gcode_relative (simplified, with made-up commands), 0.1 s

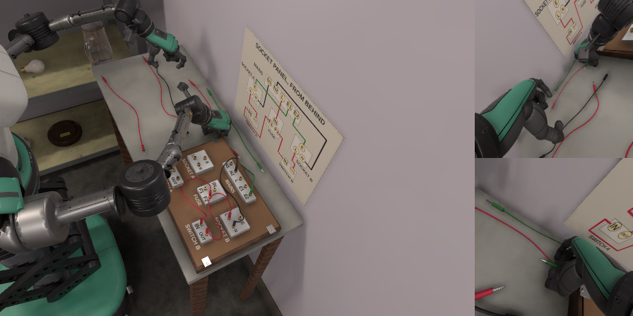R 684 -4 -5, 1 7 -100, 100 -5 1, 10, tips 18 30 106, 18 66 108, 7 44 73, -10 41 62, -22 39 57. L 603 204 140, 0 0 -100, -90 43 0, 37, tips 15 -11 112, 15 -82 114, 7 -43 74, -10 -40 66, -21 -39 60. Base. Camera 312 -644 900, 35 46 -82, 87 -48 10

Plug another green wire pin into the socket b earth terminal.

T1 G91 G1 X0.0 Y0.0 Z0.0 A0.0 B0.0 C0.0 S16.9
